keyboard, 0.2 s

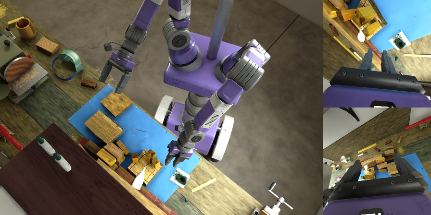R -186 1026 621, -46 55 -69, -69 27 67, 94. L 62 1268 376, -36 89 -29, 93 36 -7, 28. Camera 1424, 2 89 45, 100 -2 0

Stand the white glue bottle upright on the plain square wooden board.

L> a41 f14 s7 k3 e10 l6
